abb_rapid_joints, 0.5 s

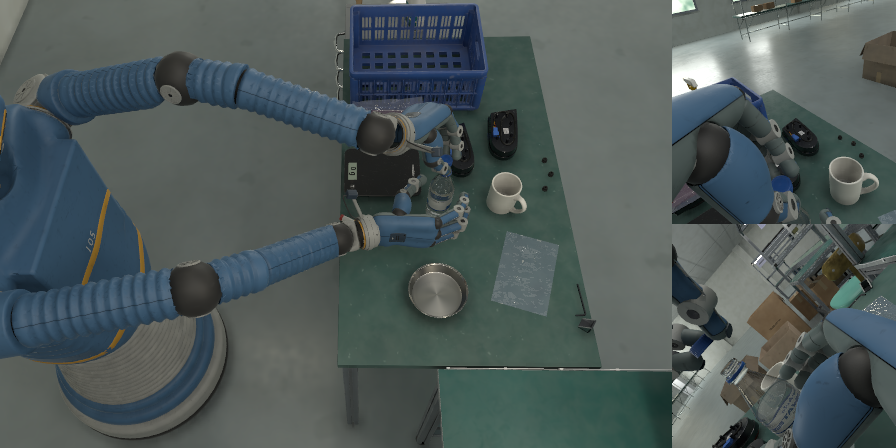R joints 96 -8 39 53 -1 35 45, 1006 186 857, 53 83 -19, 85 -53 1, 94, tips 26 15 198, 37 136 199, 7 135 199, -22 134 194. L joints 120 -11 13 38 -54 -63 110, 1006 185 1002, 40 -5 -92, -34 -93 -10, 22, tips 25 -49 197, 41 -93 199, 11 -99 200, -19 -69 90. Torso joints 92. Camera 797 -665 2124, -4 51 -86, 100 2 -4
T_ROB_R: MoveAbsJ [96.2,-8.1,39.0,53.4,-1.3,35.0,45.4], vmax, fine, tool0;
T_ROB_R: g_MoveTo 94.4;
T_ROB_R: Set_thumb [26.0,15.2,197.9];
T_ROB_R: Set_index [37.2,135.8,199.4];
T_ROB_R: Set_middle [7.3,135.1,199.2];
T_ROB_R: Set_ring [-21.7,133.8,193.7];
T_ROB_L: MoveAbsJ [119.5,-11.4,13.3,38.1,-53.8,-63.4,109.7], vmax, fine, tool0;
T_ROB_L: g_MoveTo 21.5;
T_ROB_L: Set_thumb [25.3,-48.7,197.2];
T_ROB_L: Set_index [41.2,-93.3,198.8];
T_ROB_L: Set_middle [10.6,-99.0,199.7];
T_ROB_L: Set_ring [-18.5,-69.1,90.3];
Set_torso [91.9];

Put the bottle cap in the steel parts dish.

T_ROB_R: MoveAbsJ [105.1,-0.4,37.0,73.2,1.1,41.7,44.0], vmax, fine, tool0;
T_ROB_R: g_MoveTo 100.7;
T_ROB_R: Set_thumb [26.0,11.3,197.7];
T_ROB_R: Set_index [37.2,137.8,199.4];
T_ROB_R: Set_middle [7.4,137.9,199.1];
T_ROB_R: Set_ring [-21.7,138.5,193.6];
T_ROB_L: MoveAbsJ [121.9,-12.7,16.5,38.6,-52.6,-61.4,101.7], vmax, fine, tool0;
T_ROB_L: g_MoveTo 5.7;
T_ROB_L: Set_thumb [25.4,-60.0,195.1];
T_ROB_L: Set_index [41.2,-90.4,197.9];
T_ROB_L: Set_middle [10.7,-90.1,196.9];
T_ROB_L: Set_ring [-18.5,-69.2,90.3];
